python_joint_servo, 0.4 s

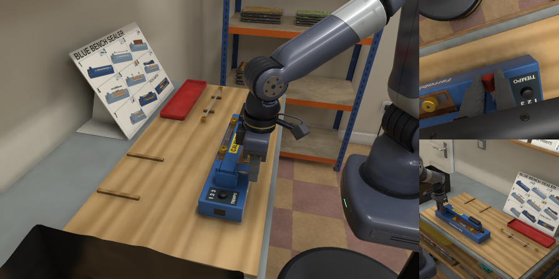R joints -29 25 95 0 59 28, 414 195 964, 0 0 -100, 0 100 0, 16. Torso joints 488. Base. Camera 380 759 1408, 20 -82 -54, -97 -25 2
arm.servo_j([-0.502, 0.445, 1.661, 0.001, 1.037, 0.497])
arm.gripper.move(0.016)
torso.move(0.488)
base.move(0.000, 0.000, 0.000)

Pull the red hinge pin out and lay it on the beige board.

arm.servo_j([-0.604, 0.436, 1.682, 0.004, 1.034, 0.601])
arm.gripper.move(0.009)
